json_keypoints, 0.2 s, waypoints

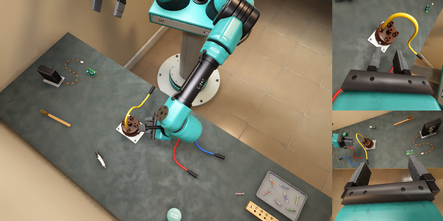R 466 -252 301, 81 -1 -59, -13 -98 -16, 94. L 787 33 124, -3 -73 -68, -94 -21 26, 32. Camera 1033 207 938, -37 -15 -92, -34 94 -2
{"right": {"points": [368.7, -250.6, 372.0, 473.1, -196.5, 310.3, 458.0, -308.0, 292.3]}, "left": {"points": [790.2, 121.2, 205.4, 762.0, 28.0, 130.6, 811.4, 38.7, 116.9]}}

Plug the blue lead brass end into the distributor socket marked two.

{"left": {"points": [772.1, 134.0, 198.5, 745.2, 37.1, 128.1, 791.6, 52.1, 109.1]}}
